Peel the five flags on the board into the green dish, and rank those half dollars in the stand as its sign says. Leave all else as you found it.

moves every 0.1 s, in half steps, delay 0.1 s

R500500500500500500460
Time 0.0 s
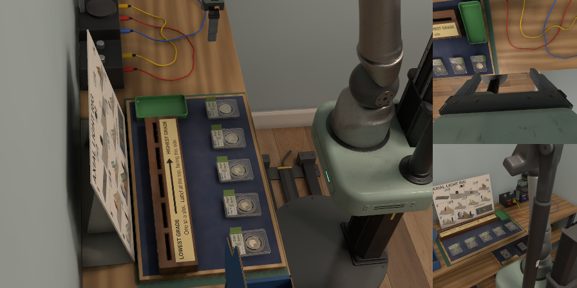C551 R515759554500600500486500599110e592673516

R501508498496500500460
R502520492487500498460
R503534486478500496460
R503548481470500497460
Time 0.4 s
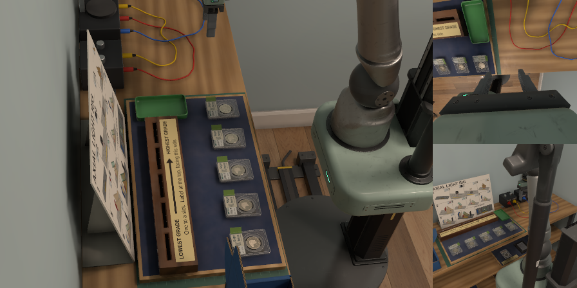C551 R515762553501600493486507599044e590674516

R503556479464500496484
R506558478463500493500
R505558476465500494500
R505558476464500496500
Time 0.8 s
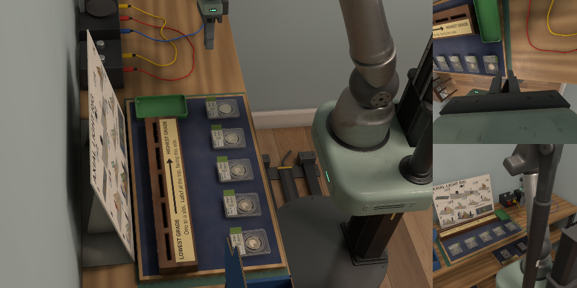C551 R516774548505594467487533593014e578678518

R504558478464498496500
R503558479464500496500
R507558472467500495500
R509562464471500495500
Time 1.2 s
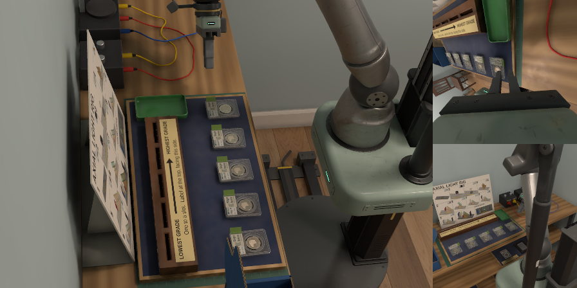C551 R517787543508582443488557581014e565685523

R508552461481500497500
R506534470e479514497
R504516482498500499500e491506491
R501506494500500500500
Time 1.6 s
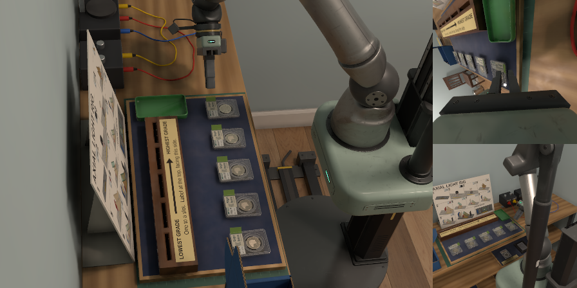C551 R518797536510574434489567573014e556691526

hold
hold
R500502500
R501508494
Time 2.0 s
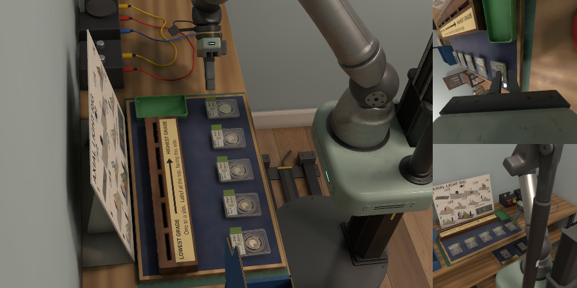C551 R518797536510574434489567574014e556691526

R503516486
R503518484
R502514487
R500508491
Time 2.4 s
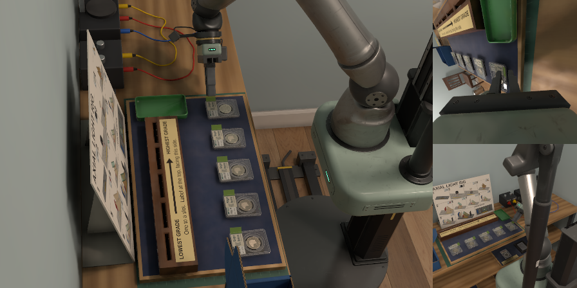C551 R519801533510574434489567574014e555692525

R500504496
hold
hold
R500500500500500500486
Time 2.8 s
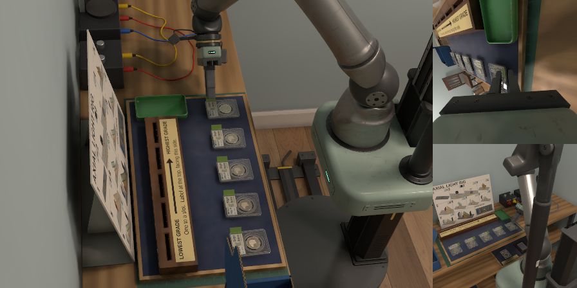C551 R519801532510574434489567574014e555692525

hold
hold
hold
R502500501
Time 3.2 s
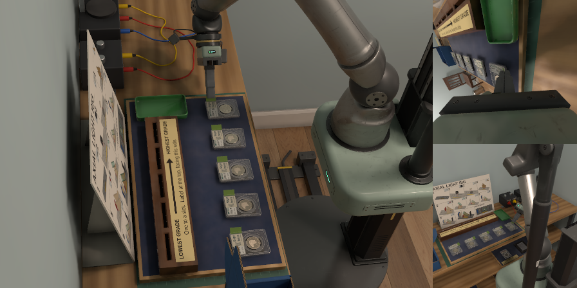C551 R519801532510574433489567573000e555692525

R502494501
R499490502
R496488500
R487482498
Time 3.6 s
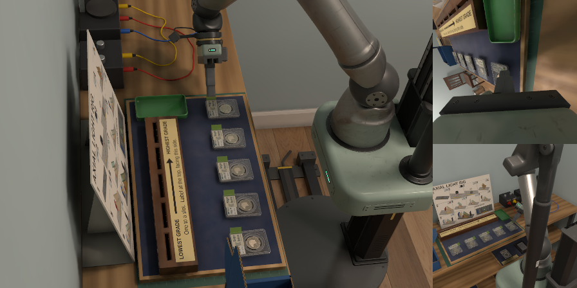C551 R519799532510574433489567573000e556691525

R473474496
R469474496
R475480497
R483488498
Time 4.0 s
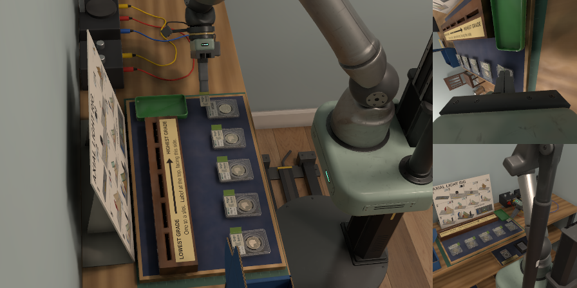C551 R514794531510574434489567574000e557690524

hold
R498498499
hold
hold
R487500498
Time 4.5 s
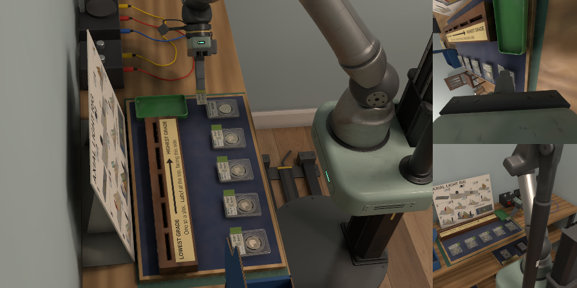C551 R512793531510574434489567574000e557690523

R470498497
R444496492
R421496488e460532491
R410500485e453540491
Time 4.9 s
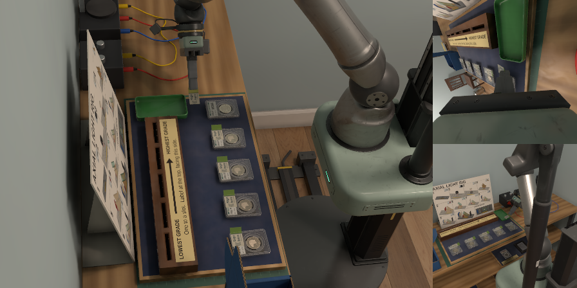C551 R505792530510574434489567574000e553693523

R410506485
R432520489
R454534493
R477536497
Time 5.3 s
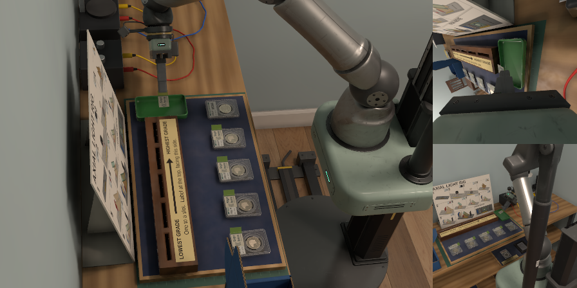C551 R487794527511574434489567574000e544702522

R489532499
R496518500
R500506500500502500514
hold
